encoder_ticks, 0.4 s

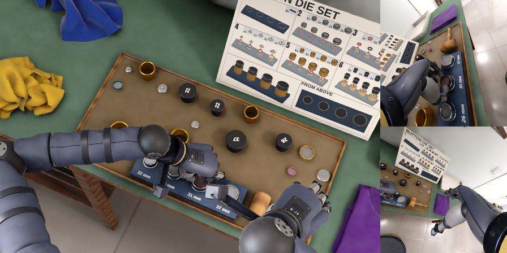R joints 128 19 -80 103 -87 100 -96, 433 5 396, 0 0 -100, 100 0 0, 96, tips 15 -12 123, 21 106 124, 4 106 125, -13 107 122, -28 104 102. L joints 53 66 -61 114 79 -54 -7, 487 227 40, -1 0 -100, -64 77 1, 15, tips 17 -26 107, 17 -66 109, 6 -45 64, -10 -42 58, -21 -41 52. Torso joints 620. Camera 147 -38 1321, 31 27 -91, 65 -76 0
3500,2260,1138,3215,1057,3184,958,96,15,-12,123,21,106,124,4,106,125,-13,107,122,-28,104,102,2656,2796,1348,3342,2951,1430,1965,15,17,-26,107,17,-66,109,6,-45,64,-10,-42,58,-21,-41,52,620

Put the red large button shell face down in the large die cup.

3500,2260,1137,3214,1056,3183,958,96,15,-12,123,21,106,124,4,106,125,-13,107,122,-28,104,102,2652,2795,1347,3339,2949,1435,1962,0,17,-29,105,18,-59,106,6,-45,64,-10,-41,58,-21,-41,52,620
